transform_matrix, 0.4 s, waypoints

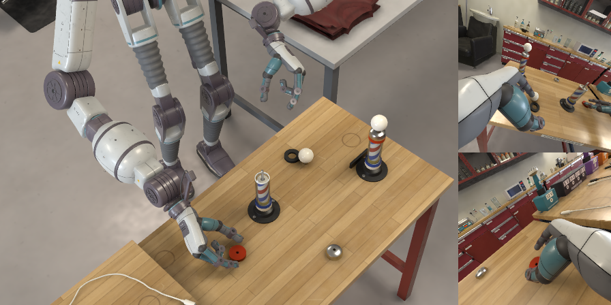R 824 -257 31, 54 67 -50, 78 -63 -1, 35, tips 21 20 153, 22 96 155, 9 54 93. L 520 81 144, 43 -64 -64, -83 -56 0, 39, tips 22 -17 154, 21 -98 155, 9 -54 93. Base. Camera 1676 -664 1565, -57 28 -77, 51 86 -6
right matrix: 0.325 0.775 0.541 0.824 0.385 -0.631 0.674 -0.257 0.864 -0.011 -0.503 0.031; gripper: 0.035; thumb: 0.021 0.020 0.153; index: 0.022 0.096 0.155; middle: 0.009 0.054 0.093
left matrix: 0.358 -0.831 0.426 0.520 -0.533 -0.557 -0.637 0.081 0.766 0.001 -0.642 0.144; gripper: 0.039; thumb: 0.022 -0.017 0.154; index: 0.021 -0.098 0.155; middle: 0.009 -0.054 0.093
base: 0.000 0.000 0.000

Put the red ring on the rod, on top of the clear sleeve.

right matrix: 0.284 0.812 0.509 0.820 0.382 -0.583 0.717 -0.254 0.879 -0.009 -0.476 0.030; gripper: 0.038; thumb: 0.022 0.018 0.153; index: 0.022 0.097 0.155
left middle: 0.009 -0.055 0.092
